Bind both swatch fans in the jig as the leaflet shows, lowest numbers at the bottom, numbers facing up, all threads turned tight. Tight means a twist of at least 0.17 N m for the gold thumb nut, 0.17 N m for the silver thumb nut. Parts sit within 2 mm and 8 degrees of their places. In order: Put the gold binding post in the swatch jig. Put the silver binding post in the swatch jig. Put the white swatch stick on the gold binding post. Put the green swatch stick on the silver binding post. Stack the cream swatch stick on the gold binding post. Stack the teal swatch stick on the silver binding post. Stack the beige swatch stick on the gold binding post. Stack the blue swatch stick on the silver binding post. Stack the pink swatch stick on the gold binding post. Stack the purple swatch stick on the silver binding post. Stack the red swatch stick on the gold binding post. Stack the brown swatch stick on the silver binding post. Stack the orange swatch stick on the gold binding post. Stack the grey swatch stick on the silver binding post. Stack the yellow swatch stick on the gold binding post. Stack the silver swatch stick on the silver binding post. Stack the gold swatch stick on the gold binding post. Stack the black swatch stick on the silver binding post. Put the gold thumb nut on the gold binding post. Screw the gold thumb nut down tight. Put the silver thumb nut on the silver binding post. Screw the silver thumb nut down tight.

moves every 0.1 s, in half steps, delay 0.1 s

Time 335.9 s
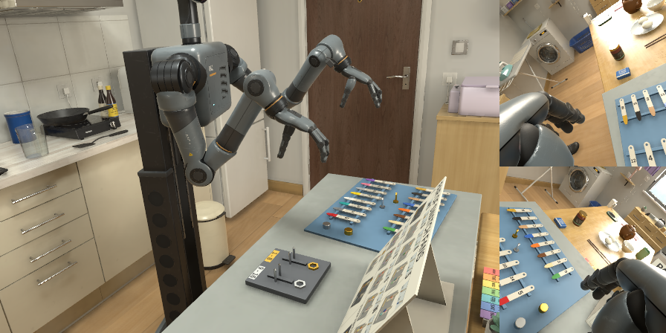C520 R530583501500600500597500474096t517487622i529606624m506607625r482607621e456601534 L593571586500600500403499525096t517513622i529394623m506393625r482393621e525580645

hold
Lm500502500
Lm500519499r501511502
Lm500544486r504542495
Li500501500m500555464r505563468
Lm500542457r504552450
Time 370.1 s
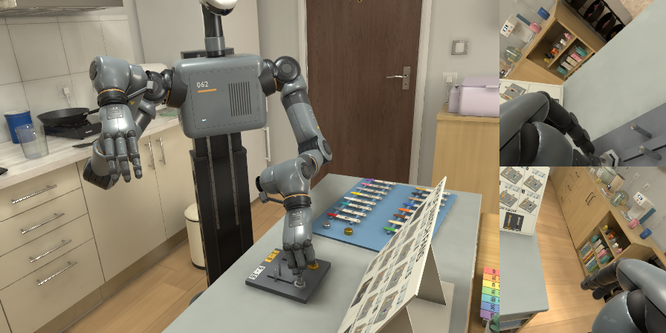C520 R429566454500600500527500404096t517487622i529606623m506607625r482607621e387591516 L520633439521597492524503597000t524461624i524443624m506456575r487460566e547600549

L499506502
L502506501
L502506501
L500506500500500500500
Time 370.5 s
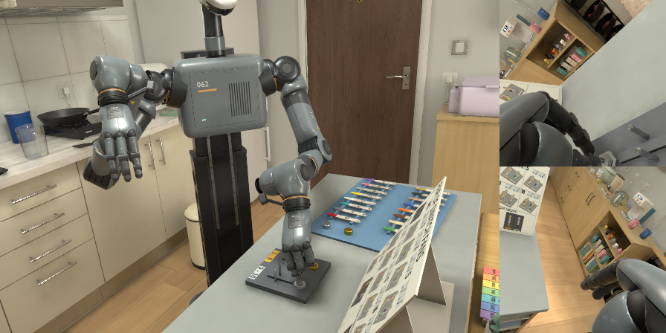C520 R430566454500600500527500404096t517487622i529606623m506607625r482607621e387591516 L520634439521597492524503597000t524461624i524443624m506456575r487460566e547600549

hold
hold
L503494503
L507484503
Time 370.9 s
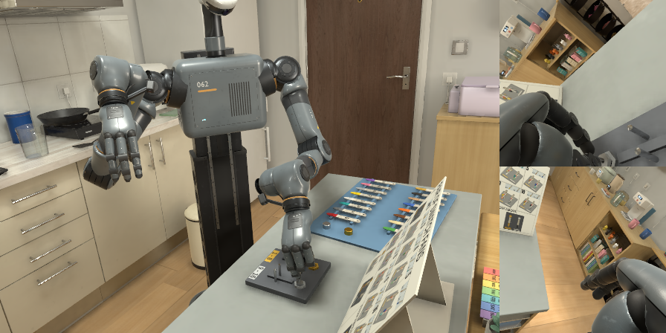C520 R430566454500600500527500404096t517487622i529606623m506607625r482607621e387591516 L520634439521597492524503597000t524460624i524443624m506456575r487460566e547601549

L515484507
L523492513
L526496516
L523498513
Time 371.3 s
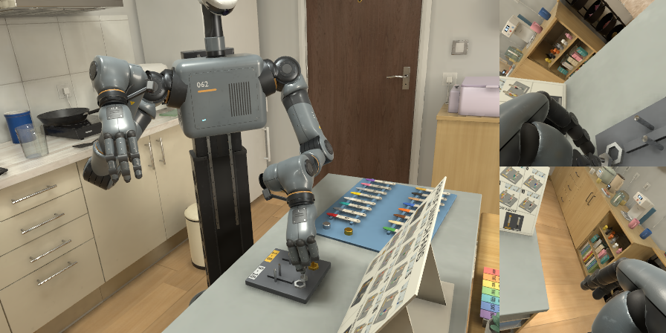C520 R429566454500600500527500404096t517487622i529606623m506607625r482607621e387591516 L523632441521597492524503597000t524460623i524443624m506456575r487460566e549601551

L514500508
hold
L500498500
L498498499
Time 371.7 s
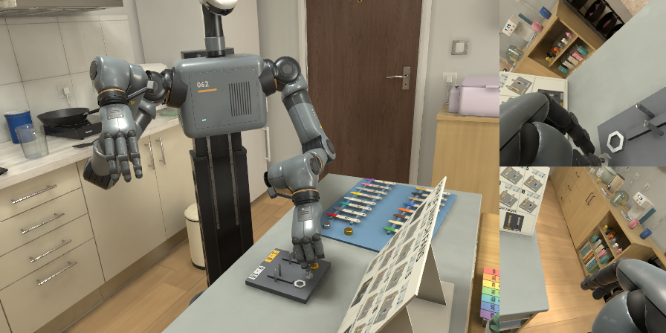C520 R430566454500600500527500404096t517487622i529606623m506607625r482607621e387591516 L526632443521597492524503597000t524460623i524443624m506456575r487460566e551601553

hold
hold
L485500493500502500500
L473502486501504498500
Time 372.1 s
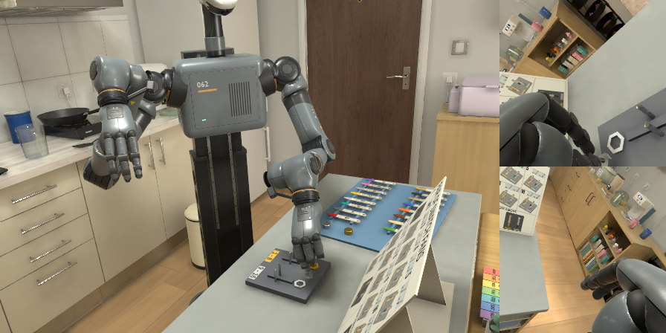C520 R430566454500600500527500404096t517487622i529606623m506607625r482607621e387591516 L526632443521597492524503597000t524460623i524443624m506456575r487460566e551601553

L471506485
L476510488500502500500
L487508494
L496506499
